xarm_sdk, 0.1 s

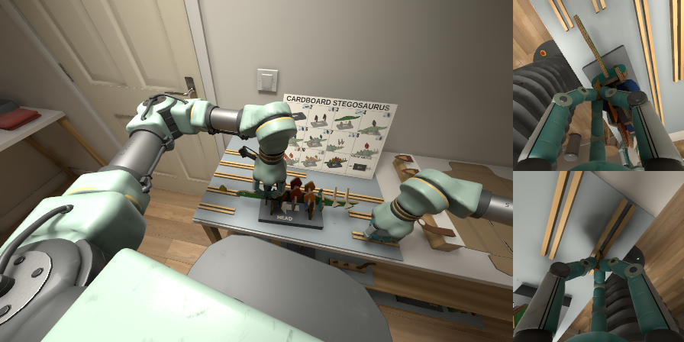R 422 -240 50, 0 0 -100, -99 -13 0, 2, tips 0 -11 146, 6 5 144, -6 5 144. L 393 100 151, 1 1 -100, 97 24 1, 1, tips 0 10 145, 5 -6 144, -5 -6 144. Base. Camera 100 27 584, 62 23 -75, 35 -94 0
right.set_servo_cartesian([421.9, -240.5, 49.7, -179.7, -0.1, -82.7])
right.set_gripper_position(9)
right.move_thumb(0.0, -11.0, 146.1)
right.move_index(5.5, 5.2, 144.1)
right.move_middle(-5.6, 5.3, 144.2)
left.set_servo_cartesian([392.9, 99.7, 150.9, 179.4, -0.3, 103.7])
left.set_gripper_position(7)
left.move_thumb(0.0, 10.0, 145.2)
left.move_index(5.0, -5.9, 143.8)
left.move_middle(-5.4, -5.9, 143.6)
base.move(0.0, 0.0, 0.0)

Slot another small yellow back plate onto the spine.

right.set_servo_cartesian([421.7, -240.5, 49.7, -179.8, -0.1, -82.8])
right.set_gripper_position(47)
right.move_thumb(0.0, 8.4, 134.7)
right.move_index(-11.5, -7.6, 130.1)
right.move_middle(11.5, -8.6, 130.2)
left.set_servo_cartesian([392.8, 99.8, 136.7, 179.3, -0.2, 103.7])
left.set_gripper_position(127)
left.move_thumb(0.0, -12.7, 130.5)
left.move_index(-19.0, 11.1, 121.8)
left.move_middle(18.5, 10.1, 122.6)
